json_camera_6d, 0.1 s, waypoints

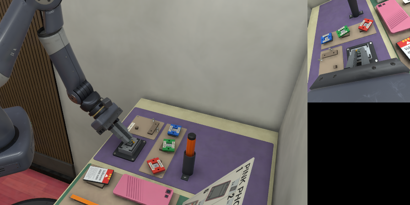R -93 123 987, 69 71 14, -39 53 -76, 15. Base. Camera 714, 1 -82 -57
{"arm": {"position": [-0.093, 0.123, 0.987], "rotation": [0.613, -0.466, -0.638, -0.387, 0.527, -0.757], "gripper": 0.015}, "base": [0.000, 0.000, 0.000]}

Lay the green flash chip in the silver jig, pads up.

{"arm": {"position": [-0.093, 0.126, 0.992], "rotation": [0.612, -0.466, -0.639, -0.389, 0.527, -0.756], "gripper": 0.013}, "base": [0.000, 0.000, 0.000]}
